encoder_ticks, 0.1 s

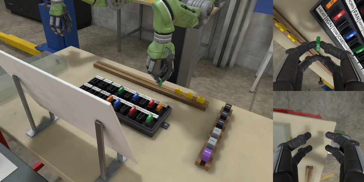R joints 37 -11 68 59 114 155 -114, 415 -451 116, 0 0 -100, -99 -17 0, 32, tips 18 -24 146, 18 24 146, -18 24 146, -18 -24 146. L joints -2 -16 80 46 125 142 -95, 499 179 108, -1 0 -100, 75 -67 -1, 1, tips 19 8 145, 18 -10 146, -18 -5 145, -18 4 145. Torso joints 771. Base. Camera 1112 459 530, -69 -42 -59, -54 84 4
2471,1919,2821,2719,3340,3817,755,32,18,-24,146,18,24,146,-18,24,146,-18,-24,146,2021,1862,2957,2568,3468,3662,971,1,19,8,145,18,-10,146,-18,-5,145,-18,4,145,771,0,0,2048

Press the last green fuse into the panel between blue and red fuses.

2472,1919,2821,2719,3339,3817,754,33,18,-24,146,18,25,146,-18,25,146,-18,-25,146,2018,1937,2936,2495,3501,3614,816,0,19,-29,117,18,40,99,-18,42,98,-18,-44,97,771,0,0,2048
